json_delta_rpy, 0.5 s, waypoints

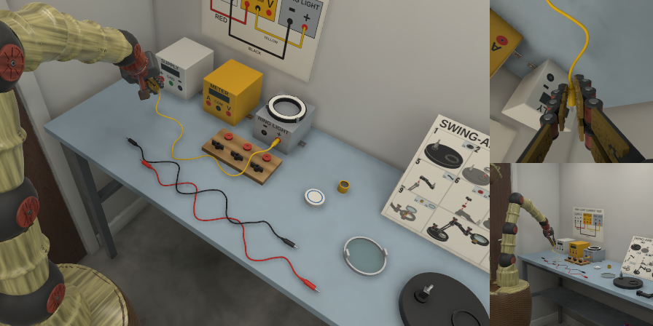R 657 214 123, 57 19 -80, -65 70 -30, 10. Base. Camera -47 -455 843, 61 29 -74, 52 -85 9

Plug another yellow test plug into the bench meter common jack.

{"arm": {"position": {"x": 12.2, "y": -99.2, "z": -10.5}, "rotation": {"roll": 10.8, "pitch": 13.0, "yaw": -25.4}, "grip": 0.00}}
